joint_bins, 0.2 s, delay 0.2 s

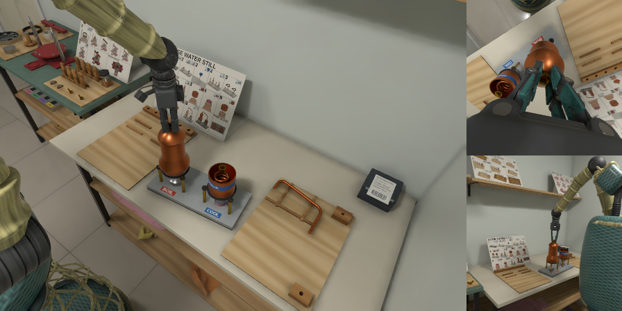R joints 164 -9 -6 124 15 -43 37, 584 -221 302, 0 0 -100, 78 63 0, 17. Torso joints 590. Base. Camera 30 -694 913, 63 28 -72, 46 -89 5

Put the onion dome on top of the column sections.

128 128 128 128 128 128 128 79 128 128 128 128
